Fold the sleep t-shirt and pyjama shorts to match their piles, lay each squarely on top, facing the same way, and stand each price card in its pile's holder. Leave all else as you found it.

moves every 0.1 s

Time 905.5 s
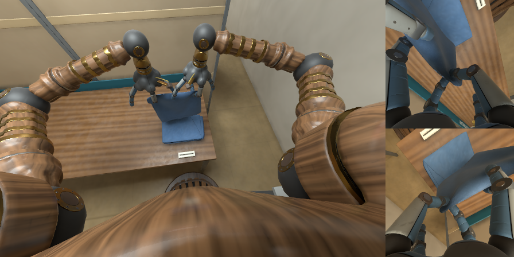C563 R500635375487599501463495593003t500486675i616500677m500509674r378500675e610581353 L447635366493600503537505407004t500512675i615500677m500489674r385500677e361584316

R501499507501501500500 L501499508501501500500e500486504
R501499508 L501499508e502486505
R501499509 L500498509501500500500e501486504
R501499510502500500500 L500499510502500500500e501485504
R501499511502501500500 L500499512502501500500e502483505
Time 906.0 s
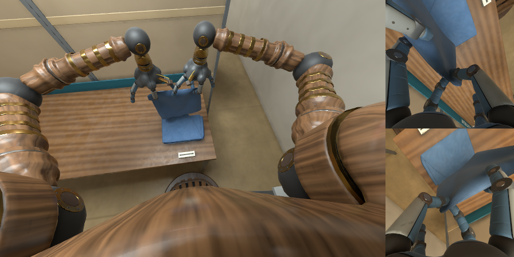C563 R500635381487599502464493593003t500486675i616500677m500509674r378500675e609580353 L447635372493600505536507407004t500512675i615500677m500489674r385500677e361576318

R501499513502501500500 L500499514502501500500e503487505
R501499515502501501500 L500499515
R501500516502501501500 L500499517502501500500
R500501518503502500500 L500500518503501500500
R499503518505501500500 L500501519504501500500
